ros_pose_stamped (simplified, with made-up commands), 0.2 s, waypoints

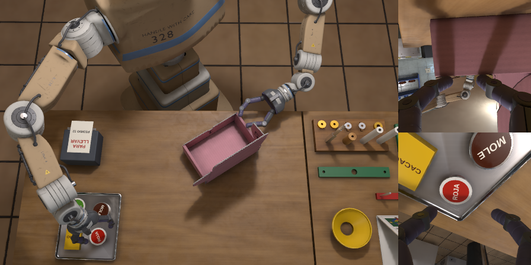R 472 -567 883, 27 -1 -96, 4 100 1, 72, tips 0 -45 146, 0 44 147. L 428 49 882, -5 -98 -20, 100 -5 1, 30, tips 0 24 146, 0 -23 146. Base. Camera 697 -339 2103, -25 18 -95, 57 82 0
right_pose: {position: {x: 0.4715, y: -0.5671, z: 0.8825}, orientation: {x: 0.019, y: 0.990, z: 0.000, w: 0.139}}
right_gripper: {position: 0.0717}
right_thumb: {thumb_x: 0.0000, thumb_y: -0.0447, thumb_z: 0.1463}
right_index: {index_x: 0.0000, index_y: 0.0435, index_z: 0.1467}
left_pose: {position: {x: 0.4279, y: 0.0495, z: 0.8824}, orientation: {x: 0.564, y: 0.532, z: -0.457, w: 0.437}}
left_gripper: {position: 0.0304}
left_thumb: {thumb_x: 0.0000, thumb_y: 0.0237, thumb_z: 0.1457}
left_index: {index_x: 0.0000, index_y: -0.0232, index_z: 0.1463}
base: {forward: 0.0000, left: 0.0000, turn_left: 0.000}

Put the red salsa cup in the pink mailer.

right_pose: {position: {x: 0.4757, y: -0.5795, z: 0.8809}, orientation: {x: 0.019, y: 0.991, z: -0.008, w: 0.133}}
right_gripper: {position: 0.0726}
right_thumb: {thumb_x: 0.0000, thumb_y: -0.0448, thumb_z: 0.1464}
right_index: {index_x: 0.0000, index_y: 0.0441, index_z: 0.1467}
left_pose: {position: {x: 0.4276, y: 0.0503, z: 0.8774}, orientation: {x: 0.562, y: 0.539, z: -0.451, w: 0.437}}
left_gripper: {position: 0.0130}
left_thumb: {thumb_x: 0.0000, thumb_y: 0.0188, thumb_z: 0.1447}
left_index: {index_x: 0.0000, index_y: -0.0151, index_z: 0.1445}
base: {forward: 0.0001, left: 0.0000, turn_left: 0.001}
